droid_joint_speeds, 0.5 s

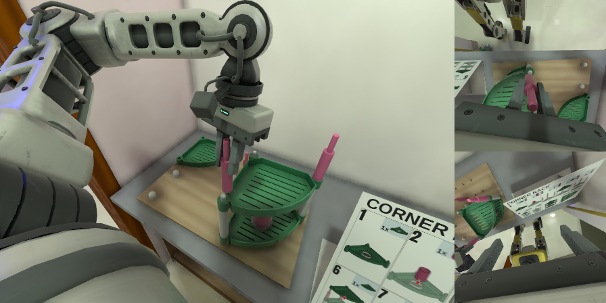R joints 150 22 -120 83 -36 97 -130, 389 -106 507, 0 0 -100, 0 -100 0, 110. L joints 116 60 -99 126 -63 98 62, 301 220 311, -17 2 -99, 8 100 0, 22. Torso joints 468. Base. Head 40 39. Camera 105 55 551, 59 50 -63, 64 -76 0

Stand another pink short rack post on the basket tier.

[0.00, 0.00, 0.00, 0.00, 0.00, 0.00, 0.00, 0.00, -0.02, 0.05, -0.01, 0.09, -0.03, -0.03, 0.04, 1.00, 0.000, 0.000, 0.000, 0.000, 0.00, 0.00]
